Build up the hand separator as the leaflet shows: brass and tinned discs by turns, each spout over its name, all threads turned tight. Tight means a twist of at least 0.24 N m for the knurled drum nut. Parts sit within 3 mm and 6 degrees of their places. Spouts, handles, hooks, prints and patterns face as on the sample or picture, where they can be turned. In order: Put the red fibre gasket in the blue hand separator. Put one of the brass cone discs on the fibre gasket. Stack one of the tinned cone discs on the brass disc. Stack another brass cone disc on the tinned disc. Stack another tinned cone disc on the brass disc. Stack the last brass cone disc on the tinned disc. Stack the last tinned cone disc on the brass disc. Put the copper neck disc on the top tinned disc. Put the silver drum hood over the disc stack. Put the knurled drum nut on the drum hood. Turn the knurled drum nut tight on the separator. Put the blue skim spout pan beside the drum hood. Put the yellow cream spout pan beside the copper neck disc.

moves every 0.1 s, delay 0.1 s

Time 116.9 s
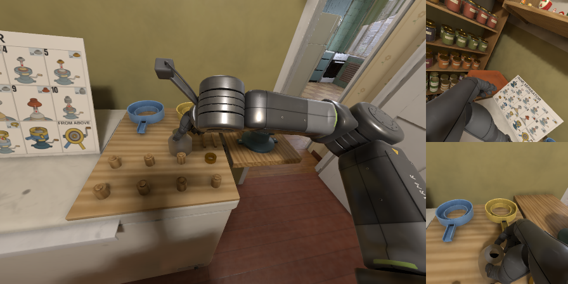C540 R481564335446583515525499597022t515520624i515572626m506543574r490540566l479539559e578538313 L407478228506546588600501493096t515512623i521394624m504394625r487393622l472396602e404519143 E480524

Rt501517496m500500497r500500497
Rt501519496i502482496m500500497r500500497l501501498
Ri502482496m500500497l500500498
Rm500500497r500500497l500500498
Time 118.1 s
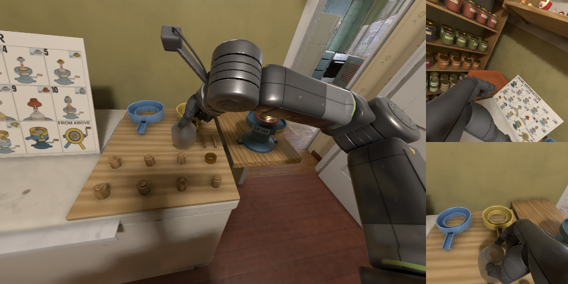C540 R485552337446583515525499597020t515522624i515571625m506544563r491541557l479541551e580534312 L407478228506546588600501493096t515512623i521394624m504394625r487393622l472396602e404519143 E480524

R546465513
R549467513r500502499
R550469514
R549468514
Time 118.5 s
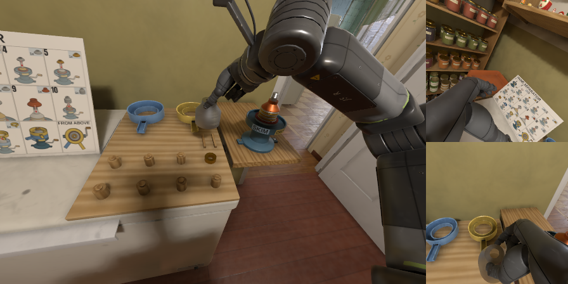C540 R503539342446583515525499597021t515522624i515571625m506545563r490543556l478542551e592533306 L407478228506546588600501493096t515512623i521394624m504394625r487393622l472396602e403519143 E480524

R549468515e526499482
R550468515e525498481
R550468515
R549469514
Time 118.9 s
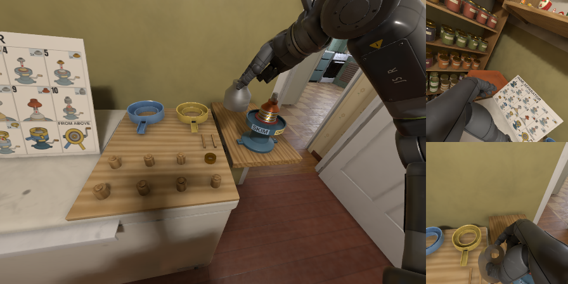C540 R522527348446583515525499597021t515522624i515571625m506545563r490543556l478542551e603533299 L407478229506546588600501493096t515512623i521394624m504394625r487393622l472396602e403519143 E480524

R549469514
R547473514
R541483512
R533496509
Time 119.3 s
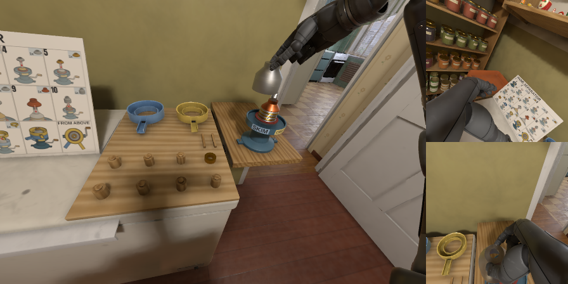C540 R540516354446583515525499597021t515522624i515571625m506545563r490543556l478542551e608533294 L407478228506546588600501493096t515512623i521394624m504394625r487393622l472396602e403519143 E480524

R523513507
R515524505
R508527502
R503522500
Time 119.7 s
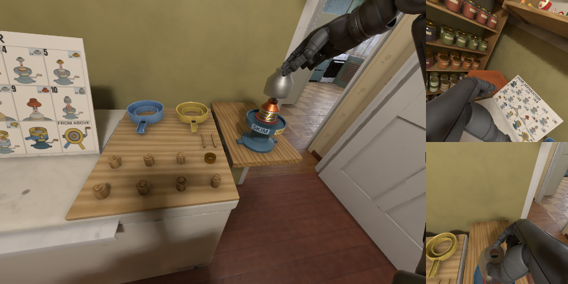C540 R549523356446583515525499597021t515522624i515571625m506545563r490543556l478542551e614538290 L407478228506546588600501493096t515512623i521394624m504394625r487393622l472396602e403519143 E480524

R500513500
hold
hold
hold
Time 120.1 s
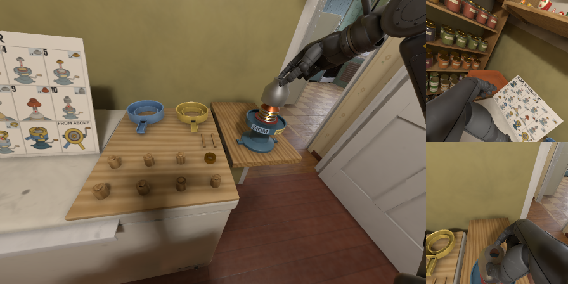C540 R549527357446583515525499597021t515522624i515571625m506545563r490543556l478542551e615540289 L407478228506546588600501493096t515512623i521394624m504394625r487393622l472396602e403519143 E480524

hold
hold
R499499499
hold
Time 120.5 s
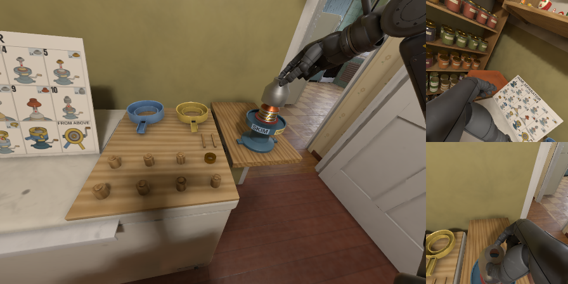C540 R549527357446583515525499597021t515522624i515571625m506545563r490543556l478542551e615540289 L407478228506546588600501493096t515512623i521394624m504394625r487393622l472396602e403519143 E480524

R498499499
hold
hold
hold
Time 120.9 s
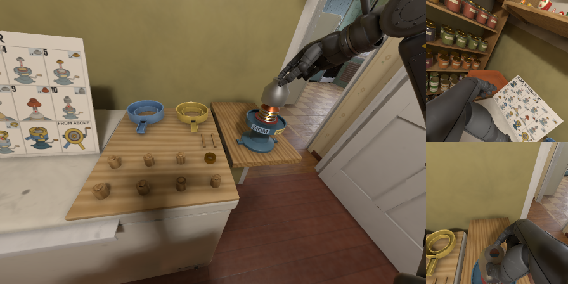C540 R549527356446583515525499597021t515522624i515571625m506545563r490543556l478542551e615540289 L407478228506546588600501493096t515512623i521394624m504394625r487393622l472396602e403519143 E480524

R501504499
R501510499
R501515500
R500516500501500500500
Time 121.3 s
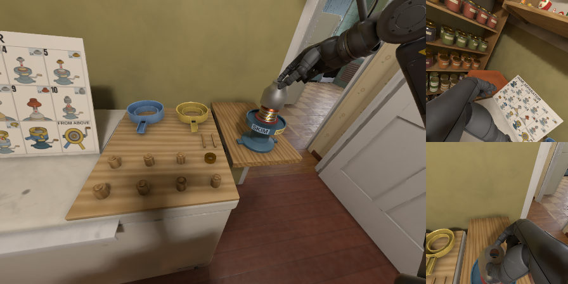C540 R549530356446583515525499597021t515522624i515571625m506545563r490543556l478542551e616541288 L407478228506546588600501493096t515512623i521394624m504394625r487393622l472396602e403519143 E480524

R500518500
R500519499
R500517499
R500512499
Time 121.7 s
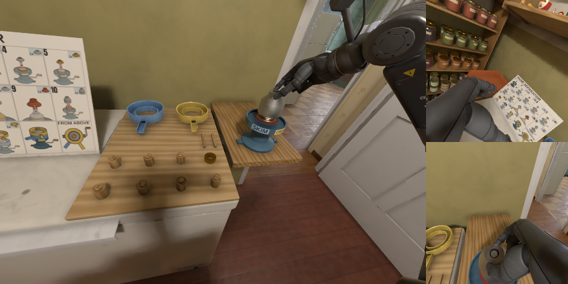C540 R549537356446583516525498597021t515522624i515571625m506545563r490543556l478542551e619545286 L407478228506546588600501493096t515512623i521394624m504394625r487393622l472396602e403519143 E480524

R500506499
hold
R500499500
hold
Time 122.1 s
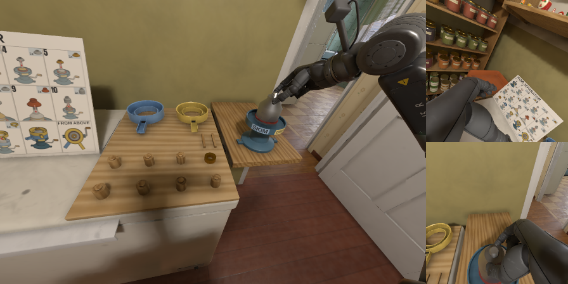C540 R549540356446583516525498597021t515522624i515571625m506545563r490543556l478542551e620546285 L407478228506546588600501493096t515512623i521394624m504394625r487393622l472396602e403519143 E480524

hold
Rt501509498i501491498
R500500500t500501500i500500501
Rt500499500i500501500
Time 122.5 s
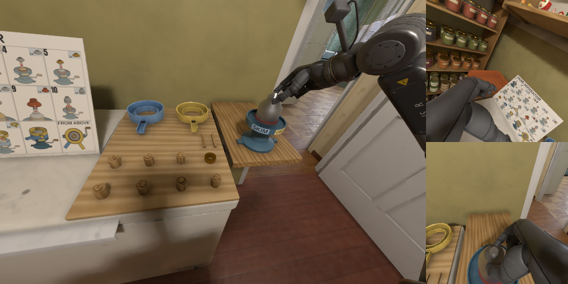C540 R549540357446583516525498597022t515521624i515571626m506545563r490543556l478542551e620546285 L407478228506546588600501493096t515512623i521394624m504394625r487393622l472396602e403519143 E480524

R500498499t500499500i500501500
R500496499t500498500i500502499
R499494499t500498500i500502500
R498491499500499499500t500492500i500509500m500499504r500498504l500499503
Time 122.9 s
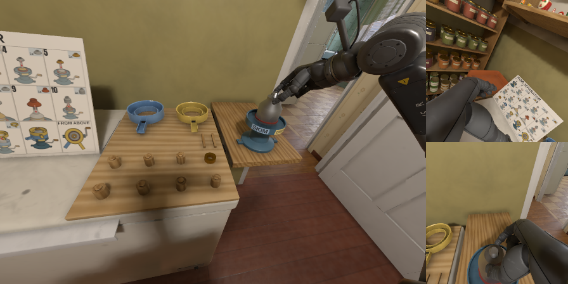C540 R549539356446583516525498597025t515519624i515574625m506545563r490543556l478542551e620546285 L407478228506546588600501493096t515512623i521394624m504394625r487393622l472396602e403519143 E480524

R496489498500497499500t500490500i500511500m500498507r500499503
R490488494501494497500m500498507r500498507l501498506e494492505
R484490491501491495500i500504500m500500507r500499504l500499503e492490505
R478493487502488492500r500500504l500500503
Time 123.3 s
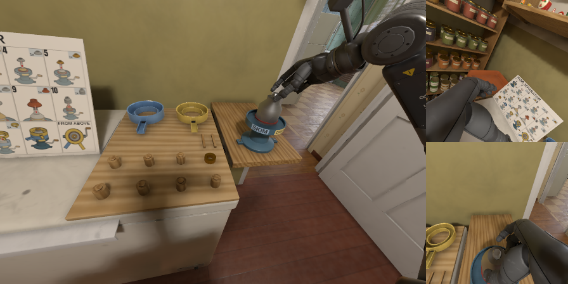C540 R547536355447584514520497598038t514510624i515584626m506543570r490541561l478540555e618545287 L407479229506546588600501493096t515512623i521394624m504394625r487393622l472396602e403519143 E480524

R475498485502485490500m500500503r500500502l500500502
R472502483503483490500m500500502r500500502
R472505482503483490500r500500502
R472508482503483490500r500500502l500500501
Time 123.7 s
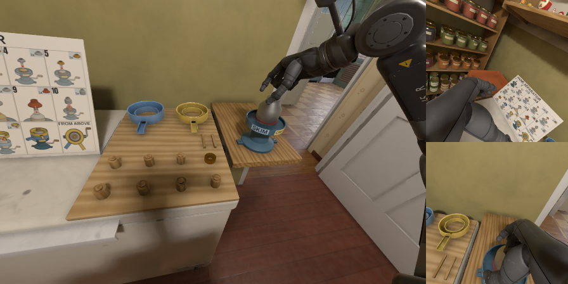C540 R537536349456590507500493600040t515509624i515585626m506543574r490541564l478540558e615541290 L407479229506546588600501493096t515512623i521394624m504394625r487393622l472396602e403519143 E480524

R471508482503483490500r500499501
R470509482503482490500r500499501
R470509482503482489500l501499501
R471509482502483489500
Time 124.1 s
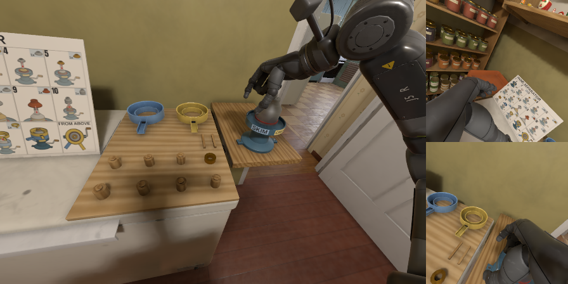C540 R527540342468595502476490596040t515509624i515585626m506544574r490540566l478540559e611540294 L407479229506546588600501493096t515512623i521394624m504394625r487393622l472396602e403519143 E480524

R471509482502483490500e484492512
R471511482502483490500e484493512
R472513482503483490500e484494512
R473519482503483490500e483497512
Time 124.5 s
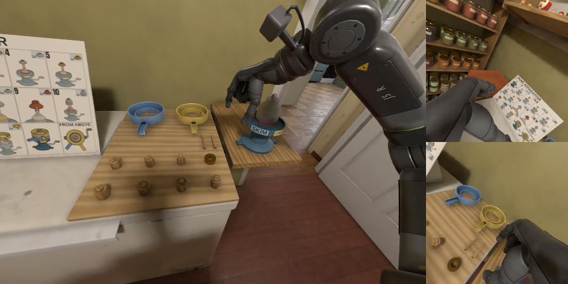C540 R516544336482598499453492588040t515509624i515585626m506544574r490540566l479539559e604538299 L407479229506546588600501493096t515512623i521394624m504394625r487393622l472396602e403519143 E480524

R474523483503484491500e484500511
R476530484502486492500e487503510
R480536487502488493500
R486540490501491495500
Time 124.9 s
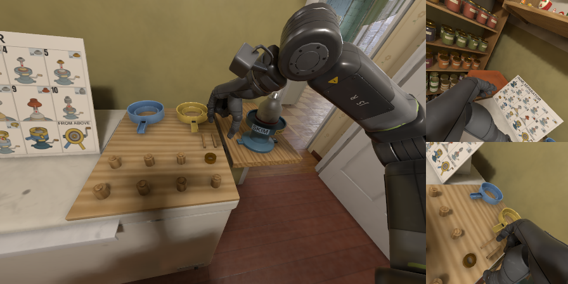C540 R507554329494600500436496576040t515509624i515585626m506544574r490540566l479539559e599537303 L407478228506546588600501493096t515512623i521394624m504394625r487393622l472396602e404518143 E480524

R491540494501494497500
R496533497
R499524498500499499500
R500512499
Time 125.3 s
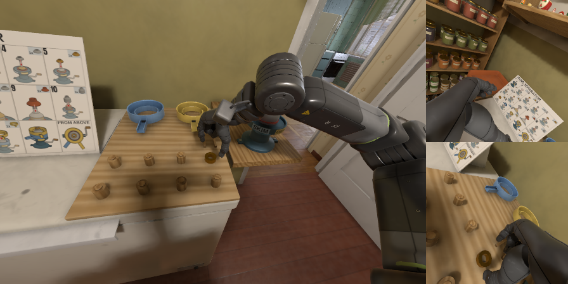C540 R504568326498600501430498571040t515509624i515585626m506544574r490540566l479539559e597542305 L407478228506546588600501493096t515512623i521394624m504394625r487393622l472396602e404518143 E480524

R500505499500500500500
hold
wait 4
R501499500
hold
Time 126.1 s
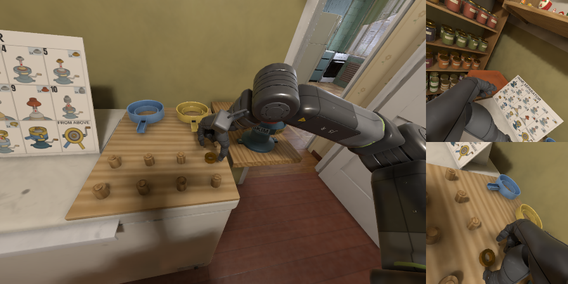C540 R504570326499600501430498571040t515509624i515585626m506544574r490540566l479539559e598543305 L407478228506546588600501493096t515512623i521394624m504394625r487393622l472396602e404518143 E480524

R501499500
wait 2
R501503500i500501500
R501507500t500506500i500496500m500500499r500500499
R501511499t500502500i500499500m500500501r499500500
R501513499t500503500i500498500m500499500r499500500
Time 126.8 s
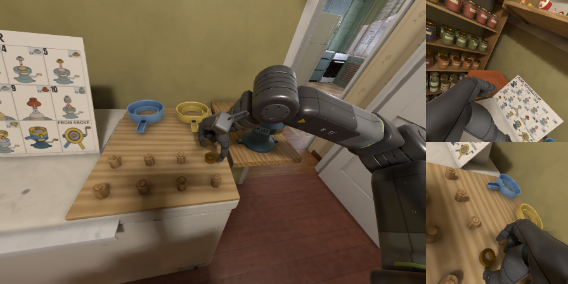C540 R504571326499600501430498571039t515510624i515584626m506544574r490540566l479539559e598544305 L407478228506546588600501493096t515512623i521394624m504394625r487393622l472396602e404518143 E480524

R501513499t501510499i501490499m500500498r500500498l500500498
R501510500t500502500i500498500m500500499r501500500l501500500
R500505500t501508499i501491499m500500498r500500499l500500499
Rt500494500i499505500m500500501r500500501l500500501
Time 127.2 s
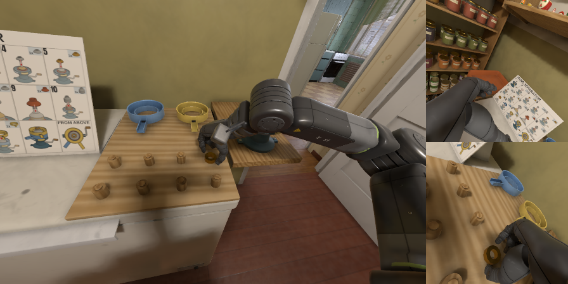C540 R504576326499600501430498571027t515518624i516577625m506543573r490540565l479539558e599546305 L407478228506546588600501493096t515512623i521394624m504394625r487393622l472396602e404518143 E480524

hold
hold
Ri500502500m500500501
Rt500507500i500493500
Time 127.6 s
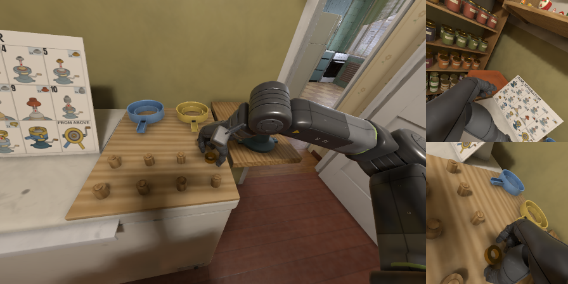C540 R504577326499600501430498571035t515513624i515581625m506543574r490540566l479539559e599546305 L407478228506546588600501493096t515512623i521394624m504394625r487393622l472396602e404518143 E480524

Rt500513500i500488500
Ri500488500
Rt500510500i500489500
Rt500496500i500498500
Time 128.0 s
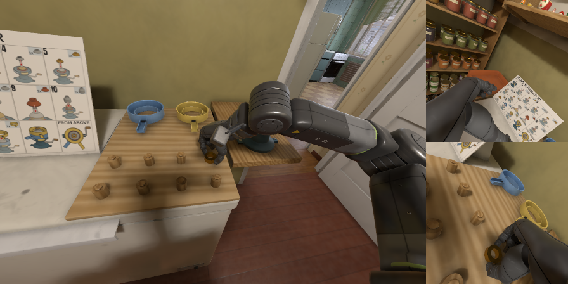C540 R504577326499600501430498571019t515523624i515571626m506543574r490540566l479539559e599546305 L407478228506546588600501493096t515512623i521394624m504394625r487393622l472396602e404518143 E480524

Rt500502500i501495499m500500499
Rt501508498i502490497m500500497r500500497l500501498
Rt501515497i502487497l501500497
Rm500500497r500500497l501501497
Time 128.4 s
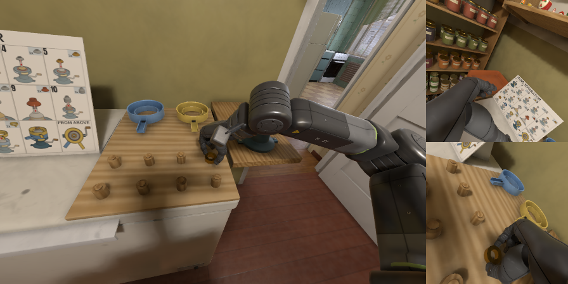C540 R504577326499600501430498571019t515522624i516568625m506543572r490540564l478540558e599546305 L407478228506546588600501493096t515512623i521394624m504394625r487393622l472396602e404518143 E480524

Rt501515497i501487497m500500497r500500497l501501498
Rm500500497r500500497l501500498
Rm500500497l500500498
Rm500500497r500500497l500500498
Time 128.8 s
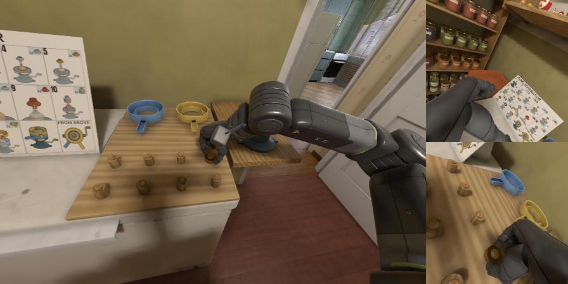C540 R504577326499600501430498571017t515523624i515568625m506543569r490540561l479540555e599546305 L407478228506546588600501493096t515512623i521394624m504394625r487393622l472396602e404518143 E480524

R501498500
R501492500m500500497r500501497l500501498
R503483501
R506471503500502500500e502486497
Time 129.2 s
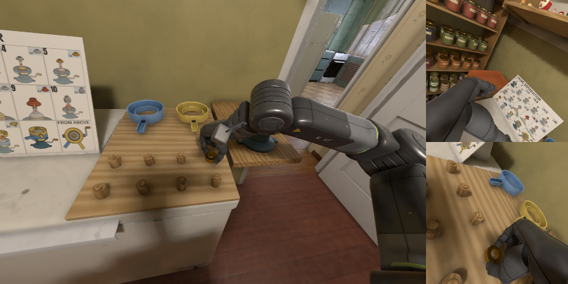C540 R504575327499600501430498571017t515523624i515569625m507543565r490540558l479541553e599546305 L407478228506546588600501493096t515512623i521394624m504394625r487393622l472396602e404518143 E480524

R512462507500503500500m500501498r500501499l500501498
R519457512500505500500
R525458516500506500500
R529460519500508500500m500501499r499501499
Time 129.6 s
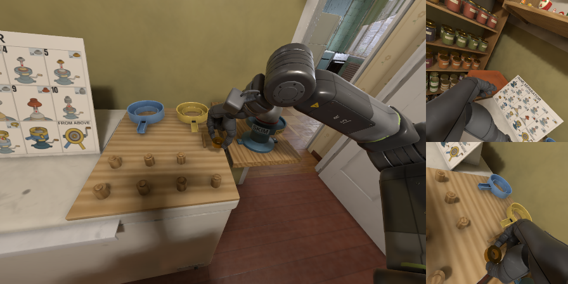C540 R509562330499600501433498575018t515523624i515569625m506544563r490541557l478542551e600541303 L407478228506546588600501493096t515512623i521394624m504394625r487393622l472396602e404519143 E480524

R532461521500509500500
R536462523500510499500
R538464525500510499500
R539465526501510499500
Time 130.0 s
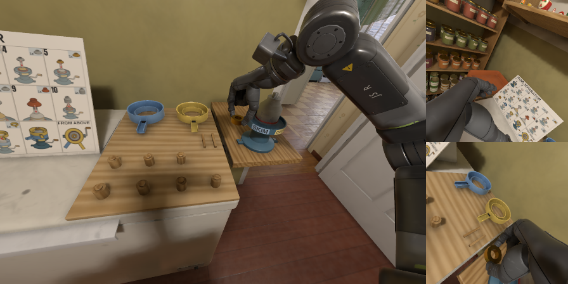C540 R524545340499600501444499583018t515523624i515569625m506545562r490542556l478542551e603536300 L407478228506546588600501493096t515512623i521394624m504394625r487393622l472396602e403519143 E480524

R539467526501510500500e504489493
R539468526500511499500e503487493
R539470525500511499500
R535476523500510499500
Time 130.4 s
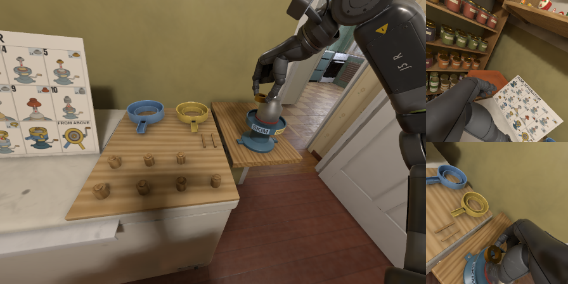C540 R537535349500600501455499589018t515524624i515569625m506545562r490542556l478542551e604533298 L407478228506546588600501493096t515512623i521394624m504394625r487393622l472396602e403519143 E480524

R530483520501508500500
R521493515501506500500
R513501509
R505504503500502499500
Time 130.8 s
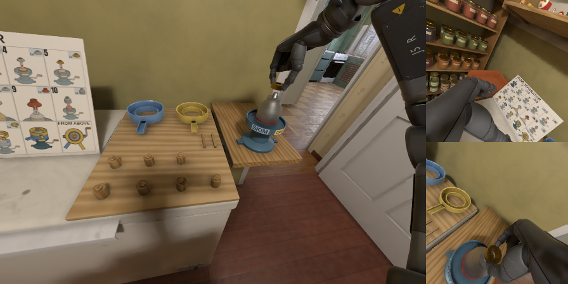C540 R548530356500600501464499593018t515524624i515569625m506545562r490542556l478542551e604531297 L407478229506546588600501493096t515512623i521394624m504394625r487393622l472396602e403519143 E480524

hold
R500499499
hold
hold
R499502499500500501500
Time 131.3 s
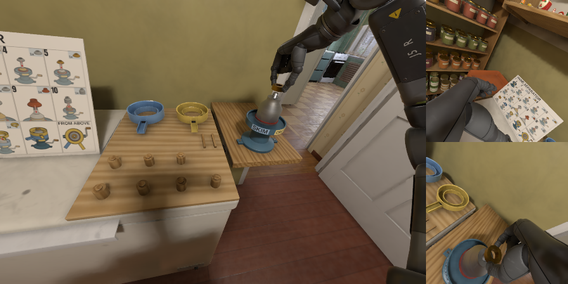C540 R548531357501600501465499594018t515524624i515569625m506545562r490542556l478542551e605532297 L407478229506546588600501493096t515512623i521394624m504394625r487393622l472396602e403519143 E480524

R499506499
R499508499
R500507499
R500506499
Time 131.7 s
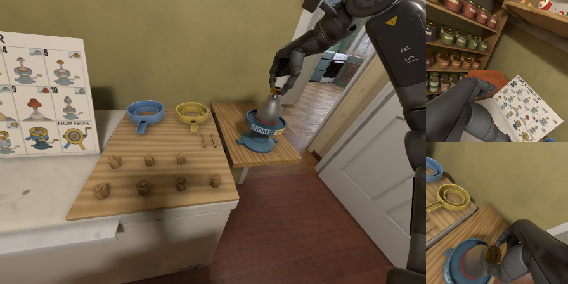C540 R548533357500600501465499594018t515524624i515569625m506545562r490542556l478542551e606533296 L407478229506546588600501493096t515512623i521394624m504394625r487393622l472396602e403519143 E480524

R500504499500502501500
R500502500500515501500
R500500500500530500500
R499499500500540500500t499514497r500501500
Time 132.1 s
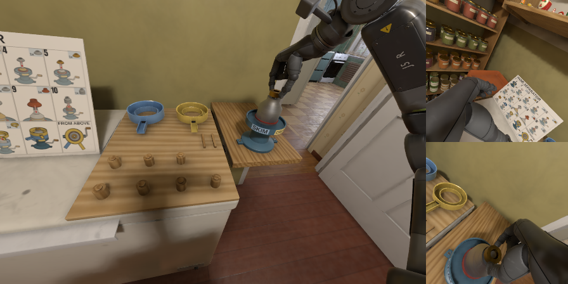C540 R548535357499600501476499597018t515523624i515568625m506545562r490542556l478542551e606534296 L407478229506546588600501493096t515512623i521394624m504394625r487393622l472396602e403519143 E480524

R499499500500542500500e483484507
R500499500500542500500e482478504
R500499500500541500500t502514497e480469500
R500499499500541500500e478466498
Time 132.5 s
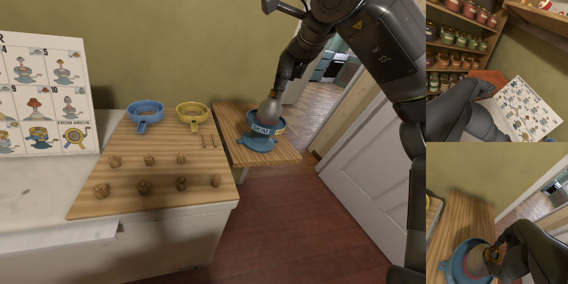C540 R548535357500600501531499595019t513523624i515568625m506545562r490543556l478542551e601528298 L407478228506546588600501493096t515512623i521394624m504394625r487393622l472396602e403518143 E480524

R500499499500539500500e476466497
R500499499500527500500
Re491488498
Rt503514497
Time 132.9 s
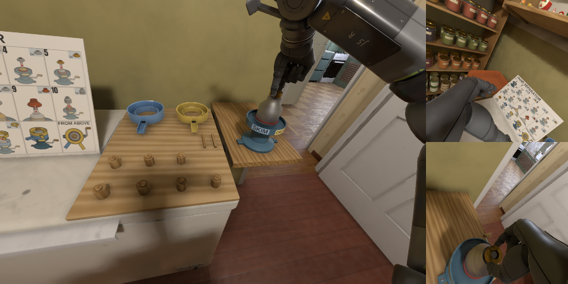C540 R548535357500600501569499573018t513524624i515569625m506545562r490543556l478542551e593516298 L407479229506546588600501493096t515512623i521394624m504394625r487393622l472396602e404519143 E480524

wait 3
Rt503511498i502489498
Rt501504499i501496499
R500500500t500499500i500501500
R500500500t500498500
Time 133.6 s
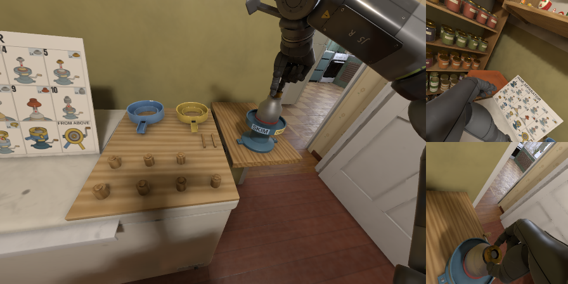C540 R548535357500600501569499573020t514523624i515570626m506545562r490543556l478542551e592515297 L407478228506546588600501493096t515512623i521394624m504394625r487393622l472396602e403519143 E480524

Rt500498500i500501500
Rt500498500i500502500
Rt500495500i500506500m500499502r500499501l500499501
Rt501492500i500509500m500499506r500499502
Rr500498506l500499504
Rm500500506r500499504l501497505
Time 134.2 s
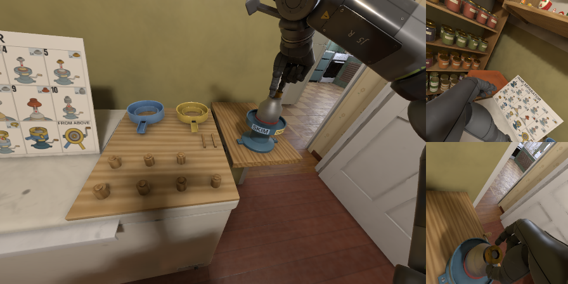C540 R548535357500600501569499573030t514516624i515578626m506544566r490542557l478541551e592515297 L407478228506546588600501493096t515512623i521394624m504394625r487393622l472396602e403519143 E480524

Rm500500506r500498504l501498506
Rr500498503l500500503
R500499497m500500504r500499503l500501503
R498502484500495499500l501500502
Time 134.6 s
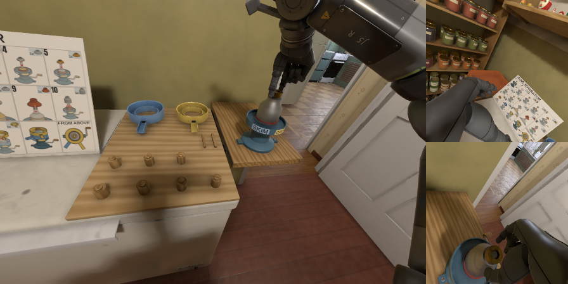C540 R548535357500600501569499573034t514513624i515580626m506544572r490540562l478539557e592515297 L407478228506546588600501493096t515512623i521394624m504394625r487393622l472396602e403519143 E480524

R496504470500490499500r500500502e516500489
R498503467500488499500r500501502
R501500473499487500500
R498499481499487500500i501492500
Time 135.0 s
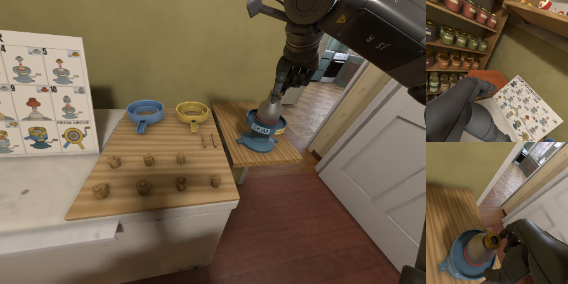C540 R547536348501600502561498579037t514513624i514587625m506544574r490539565l479539559e597516294 L407478228506546588600501493096t515512623i521394624m504394625r487393622l472396602e403518142 E480524

R494498489500486500500i502492500
R489499498500487500500
R486499505500486500500
R483500512499486500500
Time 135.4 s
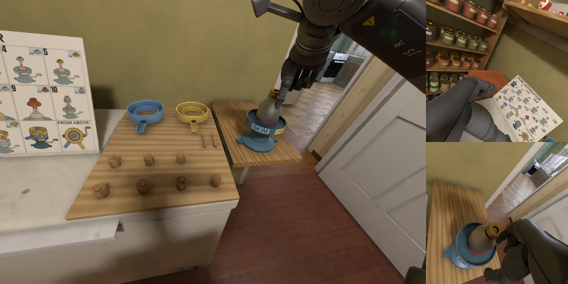C540 R546536343501600502547498588033t515513624i514577625m506544574r490540566l479539559e601517292 L407478228506546589600501493096t515512623i521394624m504394625r487393622l472396602e403518143 E480524

R484501518499486500500i501505500
R490502520499487501500i501508500
R498502519500487501500i500510500
R507500513500487501500
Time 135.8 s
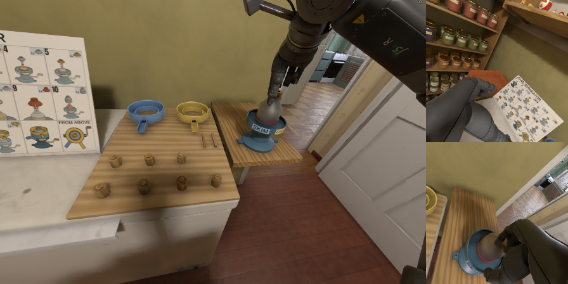C540 R541536348501600501530499595031t514513624i516575625m506544574r490540566l479539559e600518294 L407478228506546588600501493096t515512623i521394624m504394625r487393622l472396602e404518143 E480524

R512499506500487500500i499502500
R519498500501487500500
R523499496501487500500
R528499491500488500500
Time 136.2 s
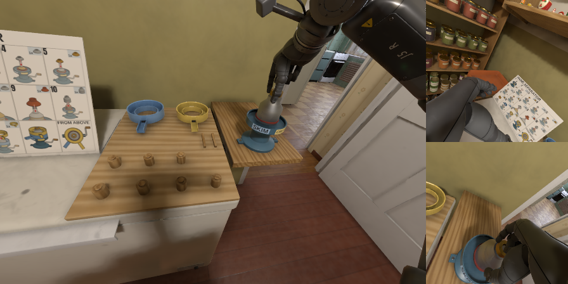C540 R544536352500600501513499599035t514513624i516582625m506544574r490540566l479539559e604522293 L407478228506546588600501493096t515512623i521394624m504394625r487393622l472396602e404518142 E480524

R528499487500488500500i498494500
R523499485500488500500i498488501
R514499485500488500500i499485501
R502499486499491500500i501488500e509504492
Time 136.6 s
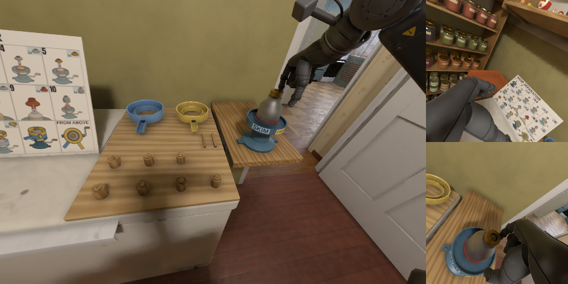C540 R554536348500600502496498600037t515513624i514586625m506544574r490540566l479539559e612528287 L407478228506546588600501493096t515512623i521394624m504394625r487393622l472396602e403518142 E480524

R491499489i501494500e502498497
R482499493i501502500e494492503
R477500499i501505500e489490507
R474500505500500500500i501508500
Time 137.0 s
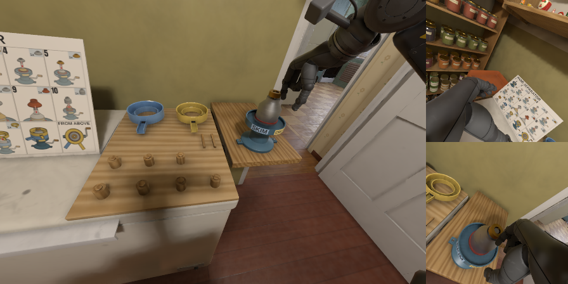C540 R552536344500600501489499599030t514513624i514573625m507544574r490540566l479539559e614529286 L407478229506546589600501493096t515512623i521394624m504394625r487393622l472396602e403519143 E480524

R475500512i501512501
R482501517i500514501
R492502518i500514500
R503501514i500505500
